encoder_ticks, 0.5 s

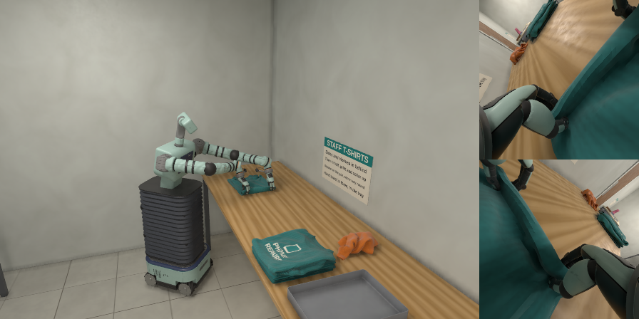R joints 101 10 -84 68 95 -112 152, 558 78 16, -5 4 -100, 83 -56 -7, 11, tips 14 31 102, 17 53 104, 4 56 104. L joints 76 40 -45 50 99 -73 -15, 709 208 16, 2 11 -99, -65 76 7, 8, tips 14 -33 101, 18 -52 103, 3 -55 103. Torso joints 166. Base. Camera 1301 -1920 960, -35 89 -31, 93 36 -1
3192,2164,1089,2822,3131,773,3772,11,14,31,102,17,53,104,4,56,104,2917,2500,1541,2616,3176,1222,1880,8,14,-33,101,18,-52,103,3,-55,103,166,0,0,2048

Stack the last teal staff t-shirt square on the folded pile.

3191,2161,1087,2823,3132,771,3776,22,13,23,105,18,56,106,4,57,105,2910,2504,1542,2622,3176,1225,1878,0,15,-40,99,17,-44,102,3,-49,103,166,0,0,2048
